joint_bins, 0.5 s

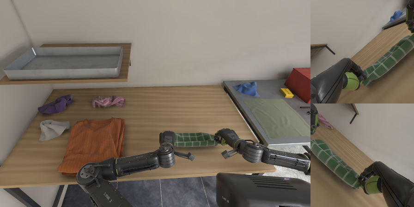R joints 83 59 -82 135 32 -70 74, 479 -153 58, 39 8 -92, 90 17 40, 0, tips 17 48 121, 21 59 126, 4 54 124, -13 50 122, -27 52 109. L joints 78 47 -77 133 28 -80 75, 480 103 56, 40 -8 -91, -90 18 -40, 0, tips 13 -54 118, 21 -49 124, 2 -56 126, -12 -49 122, -28 -51 110. Torso joints 237. Base. Camera -47 225 777, 76 -6 -65, -6 -100 1

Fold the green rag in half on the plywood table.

101 142 111 154 62 134 153 0 128 128 128 128 128 128 128 128 128 128 128 128 128 128 128 104 140 108 153 69 133 148 0 128 128 128 128 128 128 128 128 128 128 128 128 128 128 128 126 128 128 128
